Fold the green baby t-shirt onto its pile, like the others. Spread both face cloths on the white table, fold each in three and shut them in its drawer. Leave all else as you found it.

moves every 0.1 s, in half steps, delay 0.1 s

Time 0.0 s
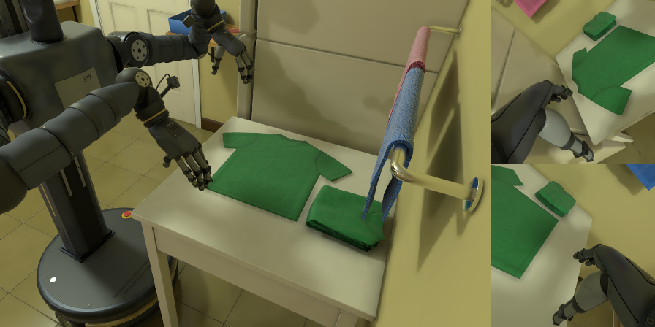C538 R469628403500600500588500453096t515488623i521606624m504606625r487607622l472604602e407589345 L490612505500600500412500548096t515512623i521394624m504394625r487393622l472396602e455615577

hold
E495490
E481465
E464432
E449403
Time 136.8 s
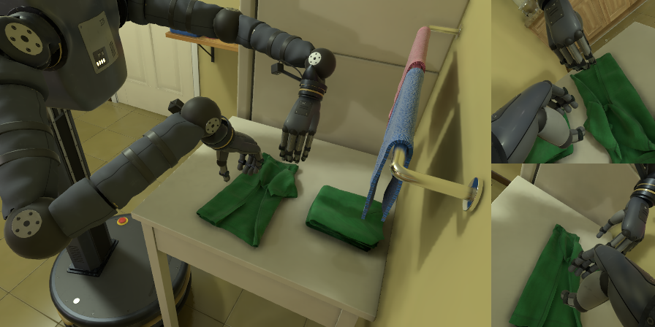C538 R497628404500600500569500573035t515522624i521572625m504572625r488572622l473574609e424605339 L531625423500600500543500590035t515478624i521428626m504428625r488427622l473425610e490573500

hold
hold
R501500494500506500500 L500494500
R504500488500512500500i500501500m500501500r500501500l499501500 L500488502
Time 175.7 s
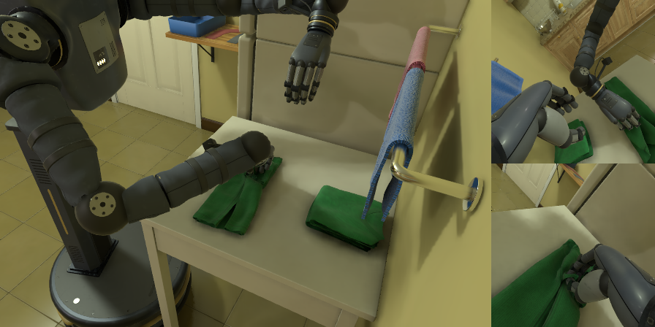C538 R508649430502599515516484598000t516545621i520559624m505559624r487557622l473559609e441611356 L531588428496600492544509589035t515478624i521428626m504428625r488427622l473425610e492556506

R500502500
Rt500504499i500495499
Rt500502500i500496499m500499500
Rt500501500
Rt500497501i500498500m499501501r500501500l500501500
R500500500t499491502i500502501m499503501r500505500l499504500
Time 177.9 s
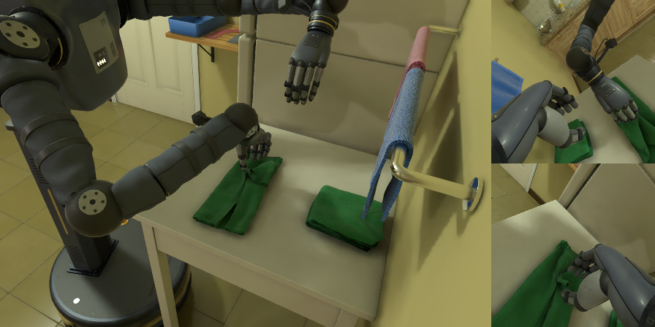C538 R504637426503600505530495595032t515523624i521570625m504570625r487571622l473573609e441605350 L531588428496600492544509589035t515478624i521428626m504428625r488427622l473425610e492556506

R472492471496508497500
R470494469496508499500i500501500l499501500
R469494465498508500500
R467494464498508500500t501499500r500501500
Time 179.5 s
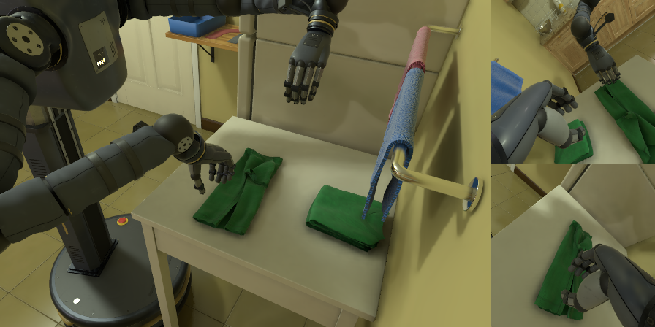C538 R482634401506600497547500588034t515522624i521571625m504572625r487572622l472574609e411593328 L531588428496600492544509589035t515478624i521428626m504428625r488427622l473425610e492556506

R500500500t500499500i500501500l500501500 L495506493
R498500498 L488514484
L485520479502498498500
R496500497r500501500 L483522477t500501500m500499500
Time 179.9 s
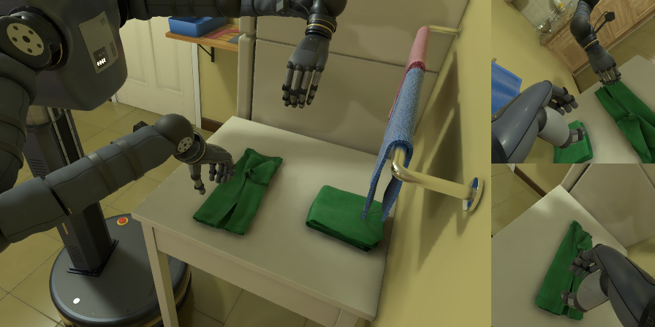C538 R482634400506600497547500588035t515522624i521572625m504572625r487572622l472575609e410593327 L529590426496600492544509589035t515478624i521428626m504428625r488427622l473425610e492557506

R496502497 L482522475502498498500
R496502497 L482524475502498498500i500499500r500499500l500499500
R496502497500498500500 L480528473502496500500
R496502497t500499500i500501500m500501500l500501500 L480532471502496500500
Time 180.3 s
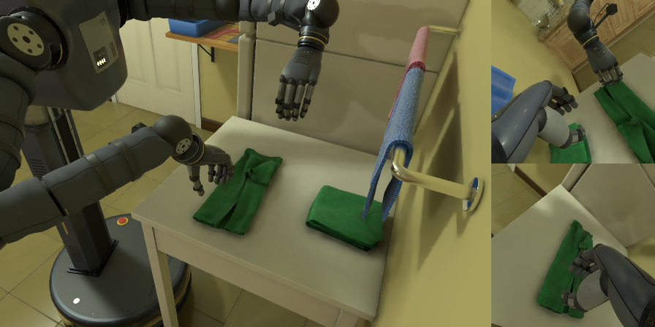C538 R481634400506600497547500588036t515522624i521572625m504572625r487573622l472575609e409592327 L525596419497600495542506591037t514479624i521427626m504427625r488427622l473425610e492561504

R498504498 L478534470502498498500
R498504498r500501500 L478534470502498498500t500501500i500499500m500499500r500499500l500499500
R496504497 L477536468502496498500
R496506497l500501500 L477538468502496498500e498510486
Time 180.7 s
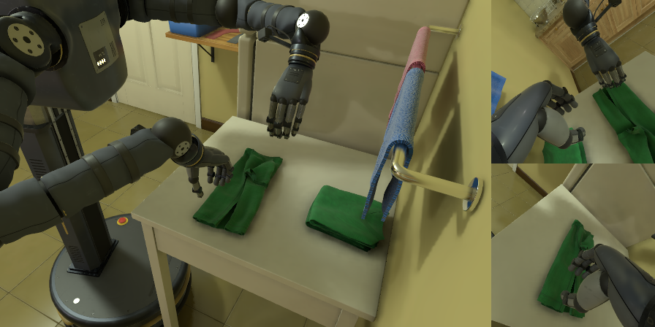C538 R480635399506600497547500589037t515521624i521573625m504573625r487574622l472575609e409592327 L520604413498600497540504592038t514480624i521426626m504426625r487426622l473424610e491564501

R496506497500498500500 L477540468502498498500e496508485
R496508497t500499500m500501500 L479542468502496498500t501501500m500499500l500499500
R496508497 L477544466502496498500
R498510498i500501500r500501500 L477544468504496499500i500499500r500499500
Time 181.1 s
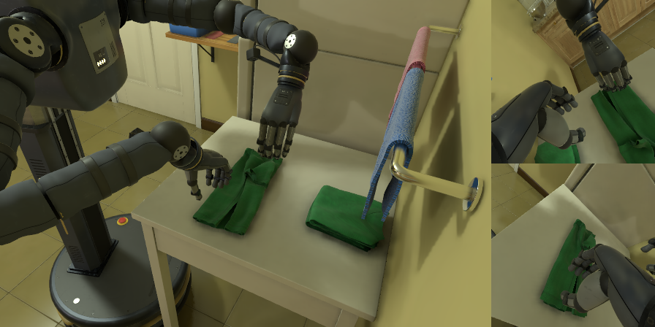C538 R480637398506600497546500589038t515520624i521573625m504574625r487574622l472576609e408592326 L515614406499600499537501593039t515480624i521426626m504425625r487426622l472423610e490567497

R498510500 L477544468504498499500t500501500
R498510500500498500500l500501500 L481546469502496498500
R498510500 L480546471502496498500
R498512500t500499500m500501500 L480544471
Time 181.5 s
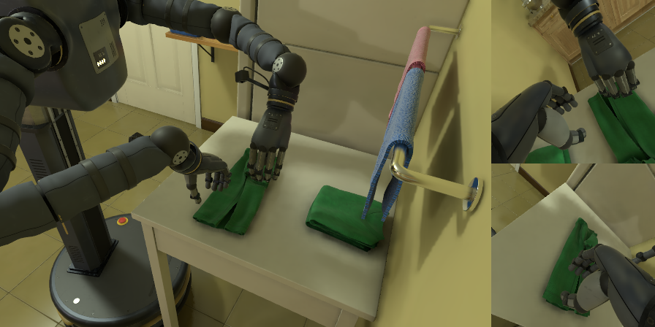C538 R479639398506600497545500589039t515520624i522574625m504574625r487575622l472577609e407592326 L511622399500600501535499594040t515481624i521425626m504425625r487425622l472423610e489570492

R498512498 L479544468
R498512498i499501500r500501500 L477544468
R500512500 L478544470e486518474
R500514500500498500500i500501500 L482544475e486518475
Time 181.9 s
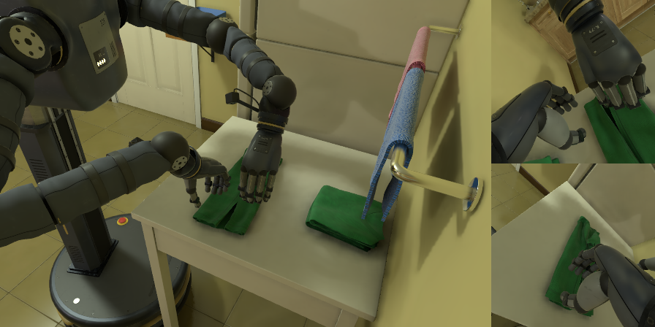C538 R479642398506600497545500589040t515519624i521575625m504575625r487575622l472577609e406593327 L506633392500600502535498594041t515481624i521425626m504425625r487425622l472423610e485577484

R500514500 L485542479e487516478
R498514502 L488540484e487520480
R500516500 L492538489
R500520500 L497538495
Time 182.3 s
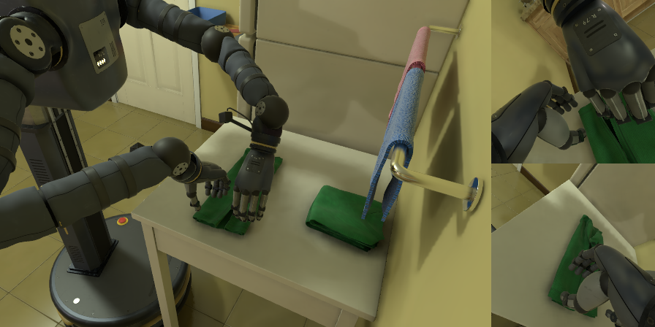C538 R479646398506600497544500590041t515519624i521575625m504575625r487576622l472577609e406594327 L503642388500600502535498594041t515481624i521425626m504425625r487425622l472423610e482581480

R500522500 L498536498
R500524500 L500534500500500498500
R500522502 L500530502
R500518502 L500526502
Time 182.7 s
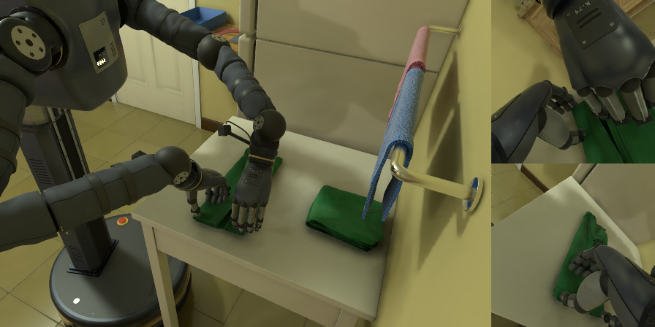C538 R479651398506600497544500590041t515519624i521575625m504575625r487576622l472577609e406596328 L503650388501600502535498594041t515481624i521425626m504425625r487425622l472423610e480585478

R500510500 L500516500
hold
hold
hold
hold
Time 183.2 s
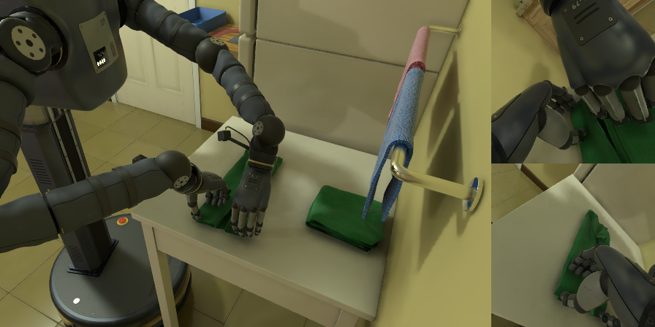C538 R479652398506600497544500590041t515519624i521575625m504575625r487576622l472577609e406596328 L503652388501600502535498594040t515481624i521425626m504425625r487425622l472423610e479586477

R500502500
L500502500m500499500
R500502500
R500502500
R500504502 L500504502i499499500
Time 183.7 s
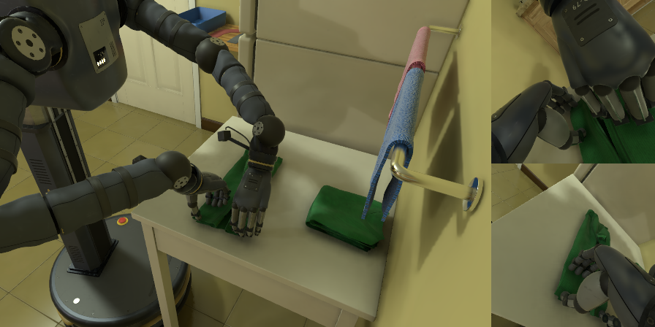C538 R479652398506600497544500590041t515519624i521575625m504575625r487576622l472577609e406597328 L503652388501600502535498594041t515481624i521425625m504425625r487425622l472423610e479586477

hold
R500502500
hold
R500504500t500503500i500498500m500499500r500494500l500494500 Lt500497500i500502500m500501500r500506500l500505500
Rt501509499i500495499m500497499 L500504500t501490499i500505500m500502500
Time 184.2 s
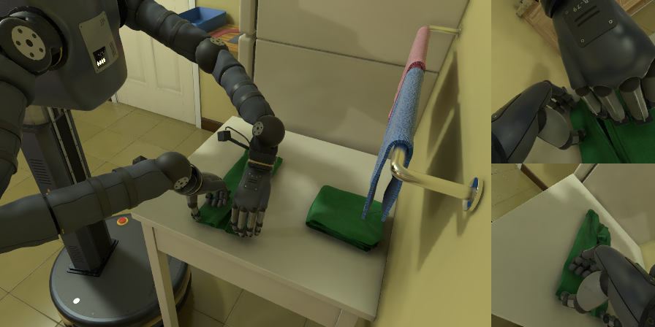C538 R479653398506600497544500590041t515519624i521575625m504575625r487576622l472577609e406597328 L503652388501600502535498594041t515481624i521425625m504425625r487425622l472423610e479587478

Rt501515498i499492499m500496499 Lt501484497i500508499m500504499
R500504498t501514497i500492498m500496499r500497500l500498500 Lt501486497i500508498m500505499r500503500l500503500
Rt501512497i500493499m500495499r500497500l500498500 Lt500489497i500508498m500505499r500503500l500504500
Rt500505499m500496500r500496500l500496500 Lt500497500i500504500m500503500r500503500
